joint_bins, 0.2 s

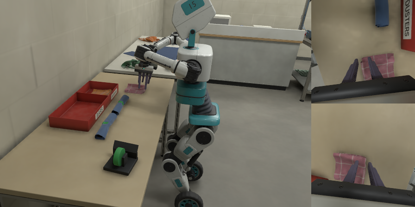R joints 109 62 -113 127 86 -76 -26, 396 -251 58, 15 0 -99, -99 0 -15, 36. L joints 104 -10 -105 81 104 -75 -2, 395 -119 58, 5 0 -100, 100 1 5, 36. Torso joints 294. Base. Camera 41 1673 770, 13 -90 -42, -99 -16 5

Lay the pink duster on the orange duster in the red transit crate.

123 124 126 122 127 130 126 72 124 128 125 128 124 133 129 65 128 128 128 128
